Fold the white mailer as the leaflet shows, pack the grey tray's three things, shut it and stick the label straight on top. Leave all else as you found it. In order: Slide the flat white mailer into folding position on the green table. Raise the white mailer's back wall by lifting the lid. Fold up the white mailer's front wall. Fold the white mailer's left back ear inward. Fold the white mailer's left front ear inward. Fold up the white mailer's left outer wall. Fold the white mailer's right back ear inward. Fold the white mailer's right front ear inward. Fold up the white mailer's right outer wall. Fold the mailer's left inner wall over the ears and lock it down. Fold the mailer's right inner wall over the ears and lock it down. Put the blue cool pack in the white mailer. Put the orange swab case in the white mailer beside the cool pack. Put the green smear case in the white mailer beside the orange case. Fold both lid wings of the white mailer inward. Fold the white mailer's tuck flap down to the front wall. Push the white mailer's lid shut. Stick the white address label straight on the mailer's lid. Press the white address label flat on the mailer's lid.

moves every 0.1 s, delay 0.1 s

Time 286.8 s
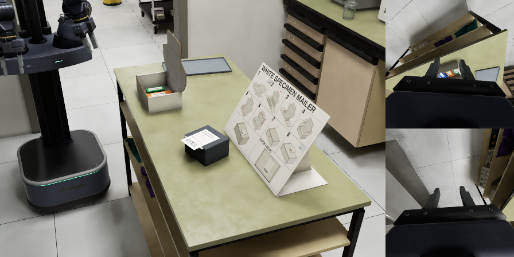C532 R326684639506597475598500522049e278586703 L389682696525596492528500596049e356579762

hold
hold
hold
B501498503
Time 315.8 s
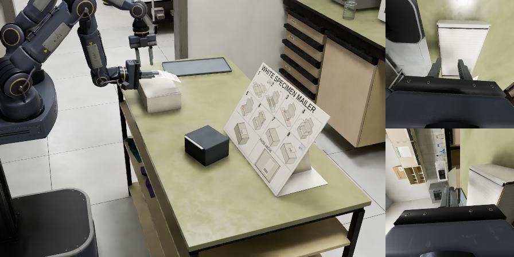C532 R463692660593515533486599495000e403608619 L450695684508598482597496524041e375602700

R483502532498503505500e489500517
R485502527499503504500
R490501517
hold
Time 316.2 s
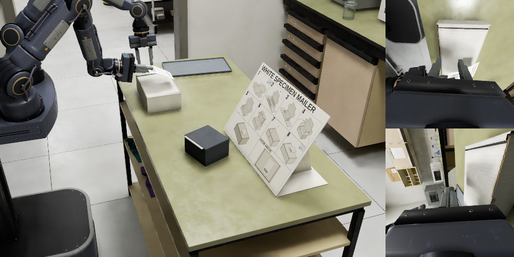C532 R458693672593521529480598494000e399608626 L450695684508598482597496524041e375602700

R499500499500500500500 L499499499
hold
R499501499
R500507499
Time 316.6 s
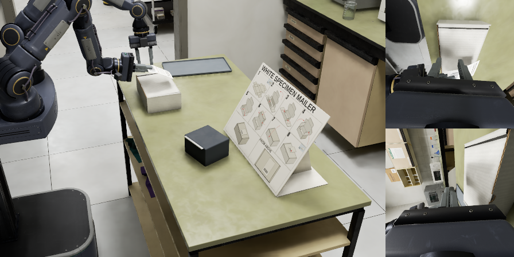C532 R457694671593521529480598494000e399609626 L450695683508598482597496524041e375602700

R501515499 L502500500
R500518499 L516503501500498500500
R499517500 L531508502500496500500
R499515499500500501500 L536511499500496500500
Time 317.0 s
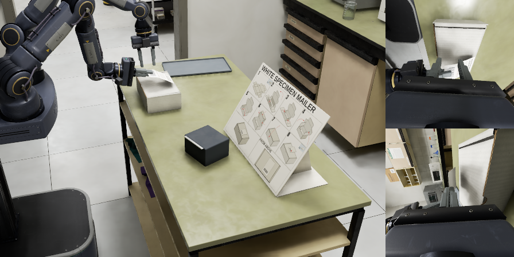C532 R458700672593521529480598494000e401614630 L457697684509598482596496527041e380606699

R498513498 L532512494500497500500
R495512498499500502500 L523512487500498500500
R494512498499500502500 L516515481
R494512498499500502500 L511516476
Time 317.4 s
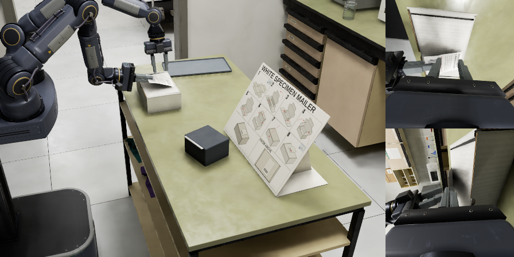C532 R457706671593523529478597493000e403617632 L467703680508598483595497530041e389617695

R495512498499500503500 L508517476
R497507499498500506500 L504517485501500498500
R498503500498500509500 L501517493501500496500
R499501500497500510500e502487485 L499514499
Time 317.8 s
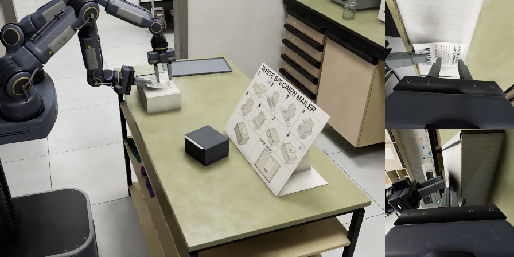C532 R455710671591531528470595491000e403617631 L470710673511598484595494530041e392621691

R499501500497500510512 L499511501
R500498500498500506500 L499508501
R500494500
R500493500
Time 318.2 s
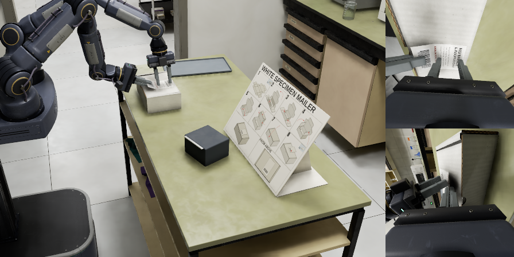C532 R455711671587542527460591487003e403613627 L470712673511598483595494530041e392621691

hold
hold
hold
hold
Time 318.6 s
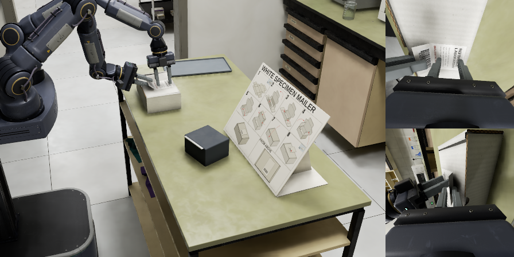C532 R456709671587541527461591488012e403612626 L470712673511598483595494530041e393621691

hold
hold
hold
hold
hold
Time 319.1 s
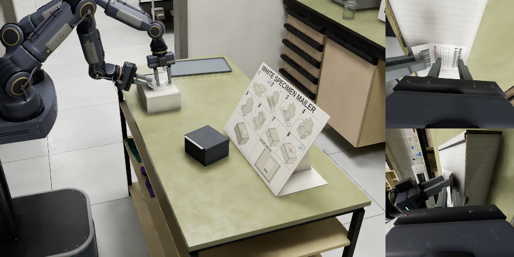C532 R456709671587541527461591488012e403613626 L470712673511598483595494530041e393622691

R500499499
hold
hold
hold
R490495496 L499504501500500501500
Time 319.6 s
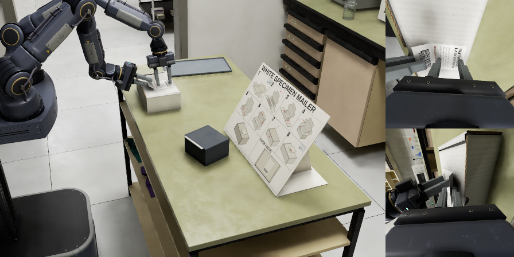C532 R456709671587541527461591488012e403612626 L470712673511598483595494530041e393622691

R480490493 L499504501499500503500
R473486491 L499504501499500504500
R471484491 L499502501499500504500
R468480491 L499498501
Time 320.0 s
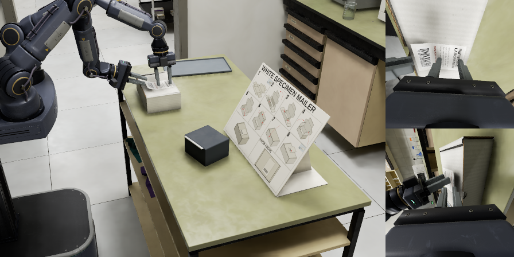C532 R448705668587541527461591488012e398607625 L470712673507598482595499530041e394624691

R466477490 L497494500
R465475489e481478487 L489494497
R466476489 L480497493
R479485492 L483504495
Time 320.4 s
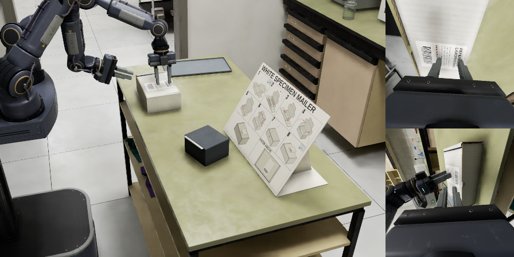C532 R433695664587541528461591488012e389597620 L467711672505598481595500530041e392620692

L493507498
R500500500 L499507500501500498500
L500504500501500496500
L499504500501500496500
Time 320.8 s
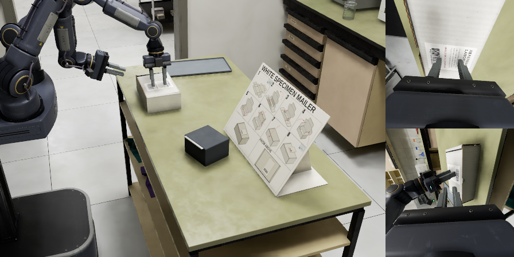C532 R430693662587541527461591488012e388596620 L464713671508598482595498530041e391618692

L499502500501500497500
L499498500501500497500
R499499500 L498494499501500499500
L489494496499500503500
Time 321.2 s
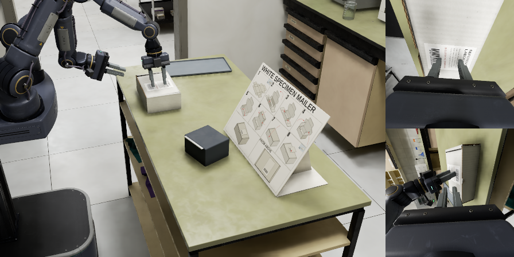C532 R430693662587541527461591488012e388596620 L464712671512598483595494530041e389616692

L480497493498500506500
L483504495498500505500
L493508498
L499507500501500499500
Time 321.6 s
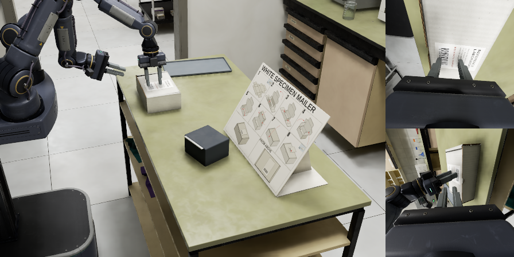C532 R430693662587541527461591488012e388596620 L459713670506598481595500530041e389615692

L500504499502500497500
L500504499502500496500
L500503500501500496500
hold
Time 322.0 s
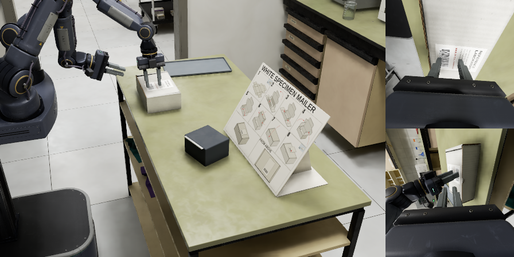C532 R430693662587541527461591488012e388596620 L459713670510598484595495530041e387613691

hold
hold
L499491501
L499478505
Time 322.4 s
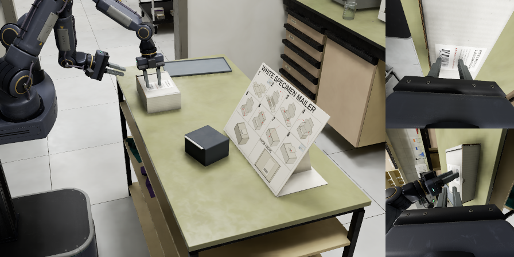C532 R430693662587541527461591488012e388596620 L459712670511598484595494530041e387613692

L498468512e488485504
L496468520
L495469530
L494470538500500501500
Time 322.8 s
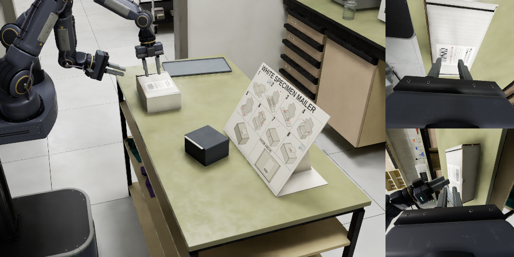C532 R430693662587541527461591488012e388596620 L458699678512598484595494530041e381606696

L494471543499500502500
L493472544
L493472545500500501500
L493473541500500501500
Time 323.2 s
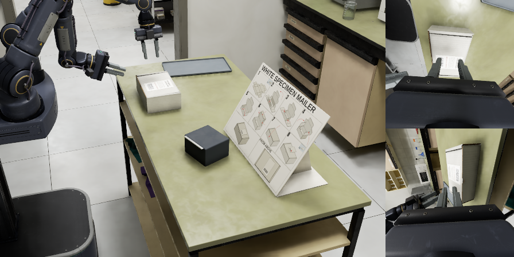C532 R430693662587541527461591488012e388596620 L455687697510598483595496530041e375603705

L496483526
L498494509
hold
hold
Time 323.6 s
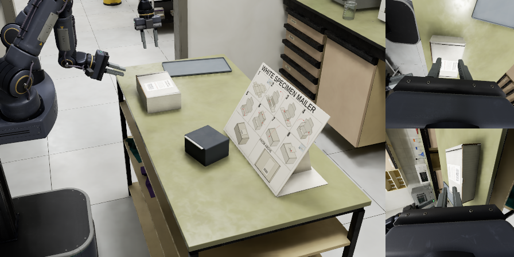C532 R430693662587541527461591488012e388596620 L454683704509598482595497530041e374603708

hold
hold
L500499498
hold
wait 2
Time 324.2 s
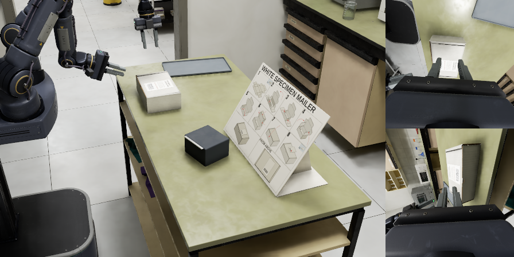C532 R430693662587541527461591488012e388596620 L455683704509598483595497530041e374603707

R499499499500500500540 L499500499500500500540
R499500499500500500540 L499500499500500500540
R499500499500500500540 L499499499500500500540
R499499499500500500540 L499499499500500500540
R499499499500500500540 L499499499500500500532
R499499500500500500540
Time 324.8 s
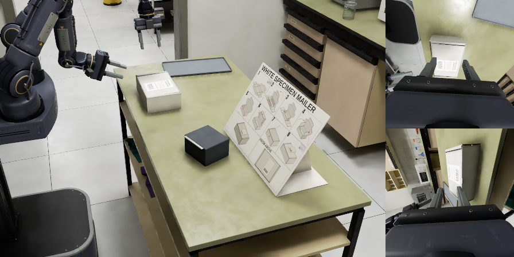C532 R430693662587541527461591487049e388596620 L455683703509598482595497530080e374603707

R499500500500500500534
hold
hold
hold
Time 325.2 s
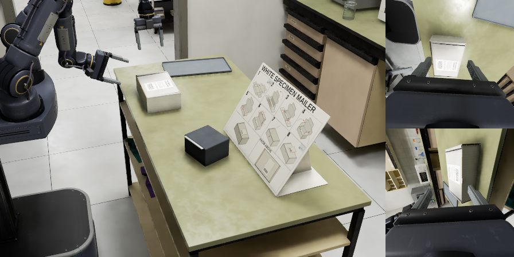C532 R430693663587541527461591487090e388596620 L454683703509598482595497530090e374603707

hold
hold
hold
hold
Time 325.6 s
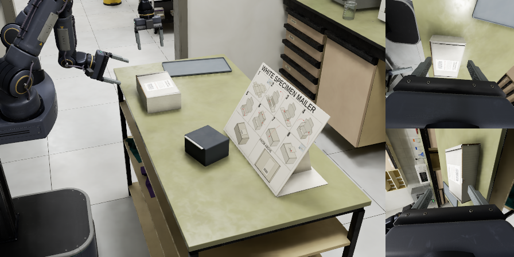C532 R430693662587541527461591487090e388596620 L454683703509598482595497530090e374603707

hold
hold
hold
hold
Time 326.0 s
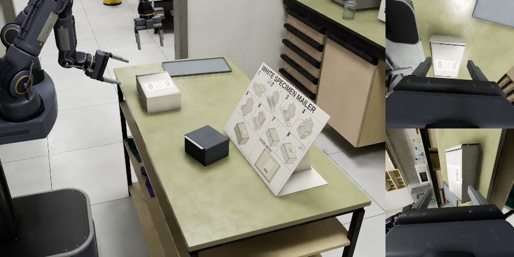C532 R430693662587541527461591487090e388596620 L454683703509598482595497530090e374603707

done
